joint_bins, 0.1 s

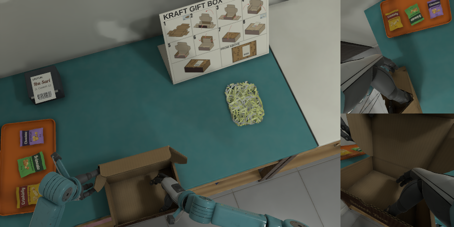R joints 21 32 -53 115 10 -55 74, 412 -41 43, 1 51 -86, 100 -1 0, 84, tips 15 -4 125, 21 96 126, 1 96 127. L joints 46 25 -32 105 53 -109 156, 497 129 180, 28 -73 -62, 21 -58 79, 80, tips 15 0 124, 21 -95 125, 4 -96 125. Torso joints 330. Base. Camera 185 -13 1338, 36 -12 -93, -30 -95 0

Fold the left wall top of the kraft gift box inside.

128 128 128 128 128 128 128 222 128 128 128 128 128 128 129 128 128 128 128 128 129 128 128 128 222 128 128 129 128 128 128 128 128 128 128 128 128 128
